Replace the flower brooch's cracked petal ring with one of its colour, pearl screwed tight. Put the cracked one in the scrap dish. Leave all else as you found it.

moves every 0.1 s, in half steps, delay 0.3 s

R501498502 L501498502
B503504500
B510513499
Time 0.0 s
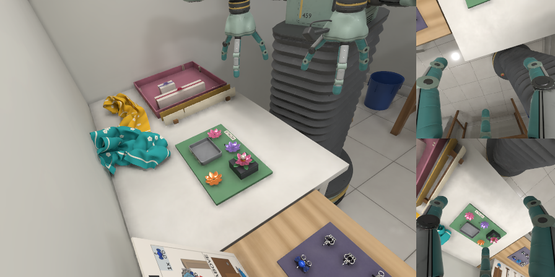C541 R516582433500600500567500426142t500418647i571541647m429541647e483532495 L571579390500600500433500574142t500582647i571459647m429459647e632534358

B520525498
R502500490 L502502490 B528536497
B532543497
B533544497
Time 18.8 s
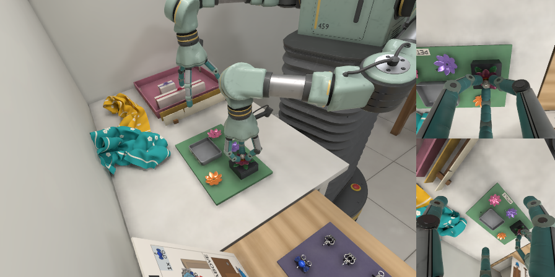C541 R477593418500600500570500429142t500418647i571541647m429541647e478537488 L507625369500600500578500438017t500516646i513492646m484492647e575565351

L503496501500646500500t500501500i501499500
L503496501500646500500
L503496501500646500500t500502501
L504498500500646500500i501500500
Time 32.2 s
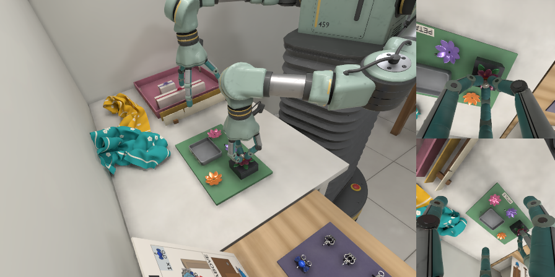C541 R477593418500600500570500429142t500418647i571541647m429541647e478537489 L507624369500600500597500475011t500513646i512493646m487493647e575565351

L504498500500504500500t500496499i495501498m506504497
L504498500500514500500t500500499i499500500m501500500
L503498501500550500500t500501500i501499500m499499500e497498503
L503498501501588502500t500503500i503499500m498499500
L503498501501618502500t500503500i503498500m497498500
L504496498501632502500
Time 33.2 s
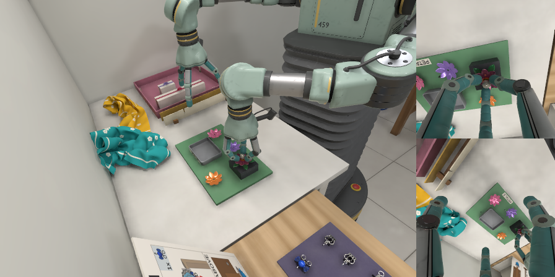C541 R477593418500600500570500429142t500418647i571541647m429541647e478537489 L507625369500600500567500425019t500517646i515492646m484491647e575562351

L503496501500638500500
L504496500500638500500t500501500i501499500
L504496500500638500500
L504498500501638502500
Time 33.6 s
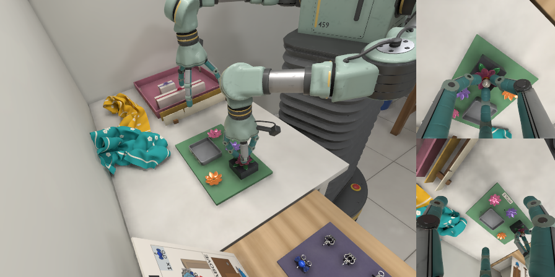C541 R477593418500600500570500429142t500418647i571541647m429541647e478537488 L507624369500600500495500400020t500518646i515491646m483491647e575557350

L503498501503638501500
L504498498502638499500
L504498498500638500500
L502496499500638500500e494492507
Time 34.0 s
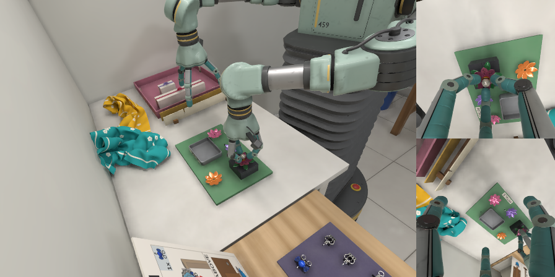C541 R477593418500600500570500429142t500418647i571541647m429541647e478537488 L507624369500600500426500433021t500519646i516491646m483491646e574553350

L503496501501638502500
L504496500501638502500
L504498500501638502500
L504498500500638500500
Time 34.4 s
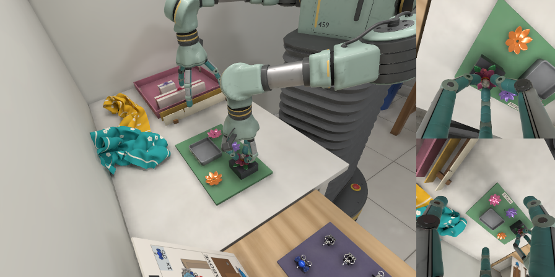C541 R477593418500600500570500429142t500418647i571541647m429541647e478537488 L507624368500600500400500505021t500519646i516490646m483491646e574550351

L503496501500638500500
L503496501500638500500
L503496501500638500500
L504498500500638500500
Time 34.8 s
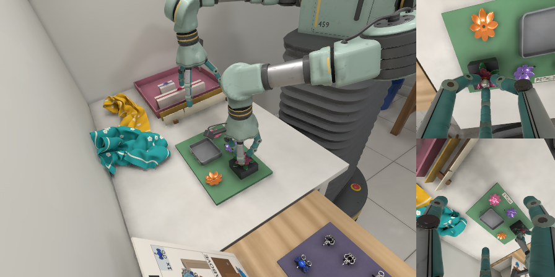C541 R477593418500600500570500429142t500418647i571541647m429541647e478537488 L507624369500600500433500574021t500519646i516490646m483491646e573548351

L504498500500640500500
L504498500500640500500
L504498500502638499500
L502496499502630499500
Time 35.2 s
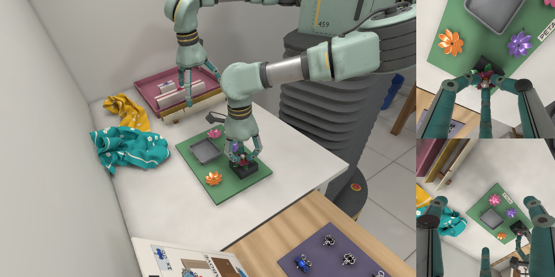C541 R477593418500600500570500429142t500418647i571541647m429541647e478537489 L507624369500600500504500600021t500519646i516490646m483491646e573545352

L502496499500594500500
L502496499501554502500
hold
L504498500
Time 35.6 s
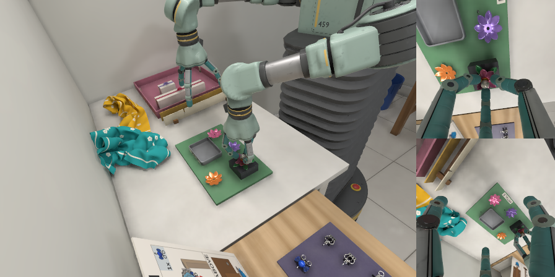C541 R477593418500600500570500429142t500418647i571541647m429541647e478537488 L507624369501600500573500568021t500519646i516490646m483491646e572543352

L504498500500500500500
hold
Lt500496500i497502500m504502500
L504498500500494500500
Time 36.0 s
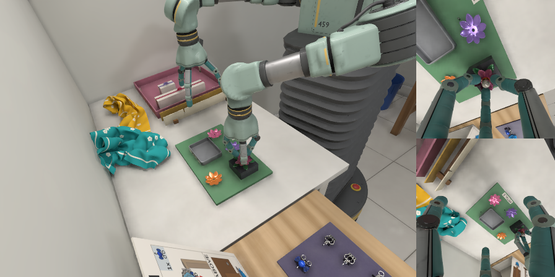C541 R477593418500600500570500429142t500418647i571541647m429541647e478537488 L507624369500600500587500549021t500519646i516490646m483491646e572543352

L504496500500480500500t500496500i497502500m504502500
L504496500500458500500t500496500i496502500m505502500
L503496501500428500500t500496500i496502500m501500500
L503498501500398500500t500499500i500501500m501501499
L503498501500376500500t500497498i496503497m505504496e499522498
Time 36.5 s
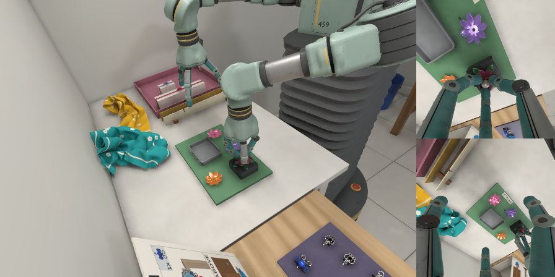C541 R477593418500600500570500429142t500418647i571541647m429541647e478537488 L507624369500600500585500552015t500515646i513492646m486492647e572543352

L504498500500364500500t500494496i492505495m510507494
L504498500500358500500t500492496i489505494m512508494
L504498500498356501500t500492496i490504495m510508494
L503498501498356501500
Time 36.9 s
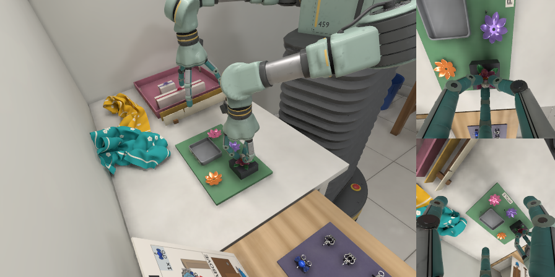C541 R477593418500600500570500429142t500418647i571541647m429541647e478537488 L507624369500600500550500587013t500514647i513493647m487492647e572544352

L503496501500358500500
L503496501500358500500
L504496500500358500500
L504498500500356500500
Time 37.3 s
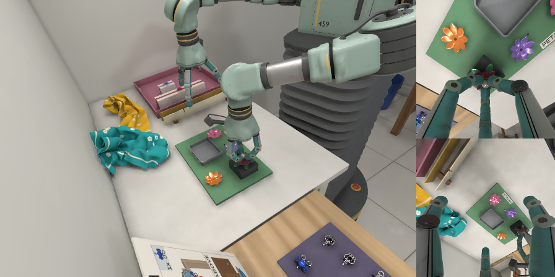C541 R477593418500600500570500429142t500418647i571541647m429541647e478537489 L507624369500600500472500596011t500513646i512494646m488493646e573546351

L504498500500356500500
L503498501500356500500
L503496501500358500500
L503496501500358500500i490503495m509508495e499528503
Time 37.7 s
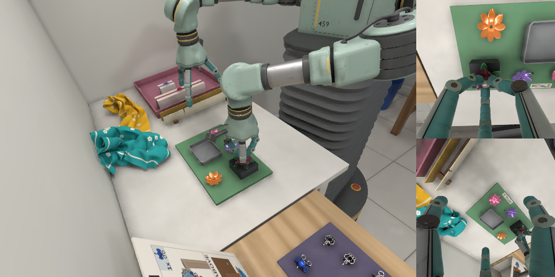C541 R477593418500600500570500429142t500418647i571541647m429541647e478537489 L507624369500600500411500546011t500513646i512494646m488493646e574548351

L503496501500358500500
L504498500500356500500
L504498500500356500500
L504498500500356500500
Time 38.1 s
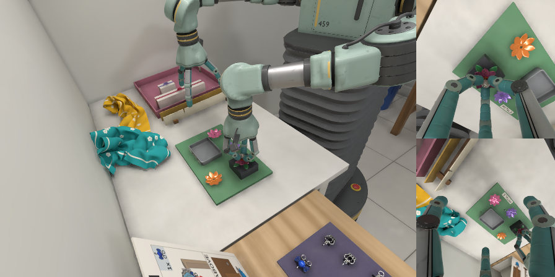C541 R477593418500600500570500429142t500418647i571541647m429541647e478537489 L507624369500600500405500468011t500513646i512494646m488493646e574551350

L503498501500358500500
L503496501500358500500i490503496m510509494
L503496501500358500500
L503494501500356500500
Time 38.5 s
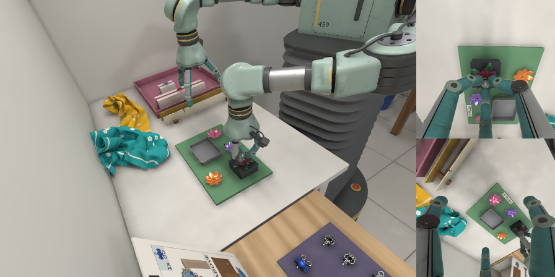C541 R477593418500600500570500429142t500418647i571541647m429541647e478537489 L507624368500600500458500409011t500513646i511494645m488493647e575555350

L503494501500356500500
L503492501500356500500
L503492501500358500500e498530510
L504492500500382500500e498528510
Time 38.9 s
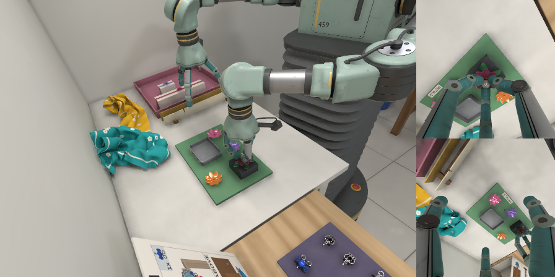C541 R477593418500600500570500429142t500418647i571541647m429541647e478537489 L507624369500600500537500407011t500513646i511493646m487493647e575559350

L504496500500424500500
hold
hold
L503498501500496500500
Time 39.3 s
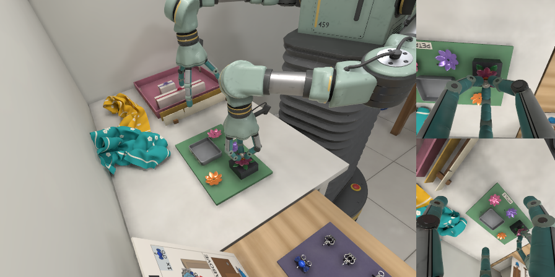C541 R477593418500600500570500429142t500418647i571541647m429541647e478537489 L507623369500600500592500460011t500513646i510493646m487494647e575563351

Li492504495
hold
L504496498
hold
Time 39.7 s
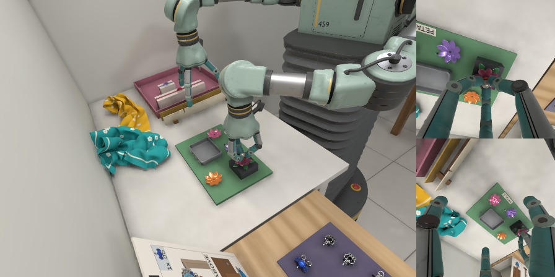C541 R477593418500600500570500429142t500418647i571541647m429541647e478537488 L507623369500600500597500476011t500513646i510493646m487494647e575564351

hold
Li493505496m511507494
L504496498
hold
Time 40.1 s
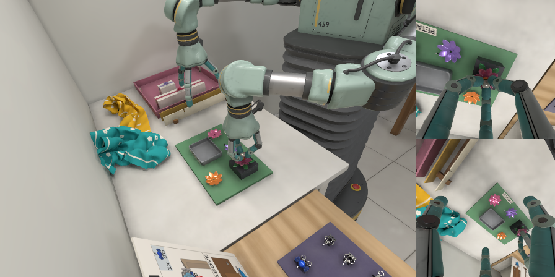C541 R477593418500600500570500429142t500418647i571541647m429541647e478537488 L507623369500600500597500476011t500513646i510493645m487494647e575564352

hold
hold
hold
hold
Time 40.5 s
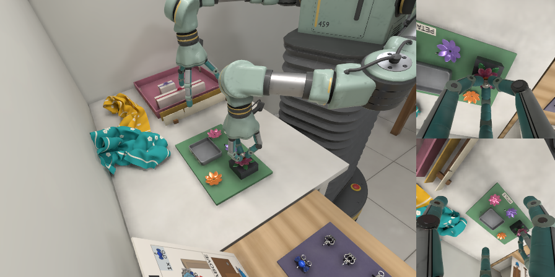C541 R477593418500600500570500429142t500418647i571541647m429541647e478537488 L507623368500600500597500476011t500513646i511493645m487494647e575564351

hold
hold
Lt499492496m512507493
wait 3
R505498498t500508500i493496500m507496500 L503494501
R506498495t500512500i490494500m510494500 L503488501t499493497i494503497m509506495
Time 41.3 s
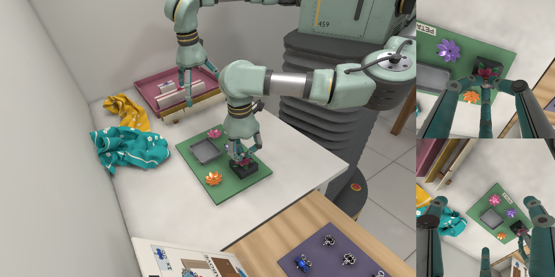C541 R477593418500600500570500429142t500418647i571541647m429541647e478537489 L507623368500600500597500476011t500513646i511493646m488493646e575564351

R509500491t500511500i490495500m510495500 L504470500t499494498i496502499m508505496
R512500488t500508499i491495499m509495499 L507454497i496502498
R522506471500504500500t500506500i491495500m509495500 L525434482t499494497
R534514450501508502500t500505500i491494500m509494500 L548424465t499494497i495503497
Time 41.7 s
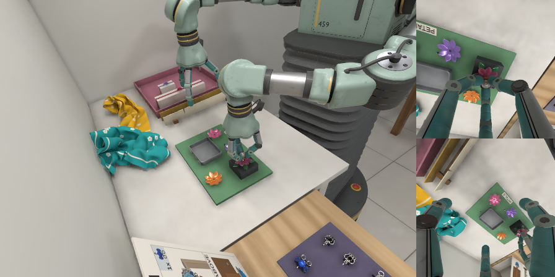C541 R477593417500600500570500429129t500428647i563536647m437536647e478537488 L507622368500600500597500476011t500513646i511493646m488493646e575564351

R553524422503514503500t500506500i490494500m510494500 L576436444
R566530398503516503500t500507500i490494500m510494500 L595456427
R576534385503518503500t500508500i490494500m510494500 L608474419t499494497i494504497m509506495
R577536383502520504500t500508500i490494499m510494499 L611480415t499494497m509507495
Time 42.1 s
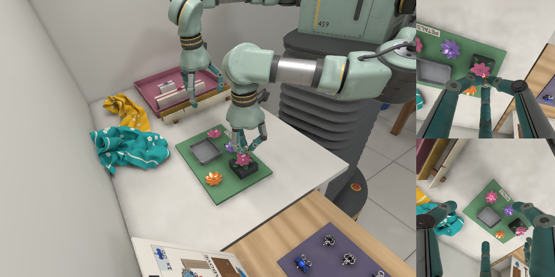C541 R481595412500600500568500427107t500435647i552530647m448530647e479538484 L511612365500600500597500476011t500513646i512493646m488493646e578558348

R577538383502520504500t500508500i490494495m510494495 L612482417t499494497
R576538385502520504500t500508500i489494491m511494491 L608482419
R574536390503518501500t500509500i495497494m505497494 L604482425t499493497
R567538400503516501500t500511495i496498494m504498494 L596484431
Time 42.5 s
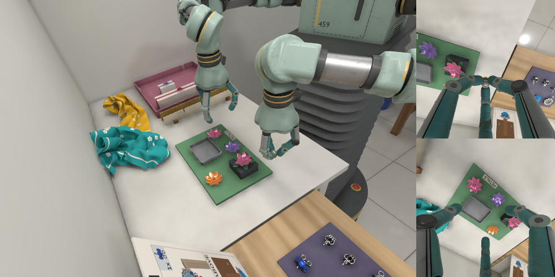C541 R492601393498600503560503420082t500445647i540523646m460523646e483541465 L528608351500600500597500476011t500513646i512493646m488493646e593555335

R554542419501514502500t500512492 L582486439
R540548443501512502500t500510493i496498497m504498497 L568488450
R523546468499508503500t500512499i486492493m514492493 L552490464
R511538486t500500499i501500500m499500500 L537492475
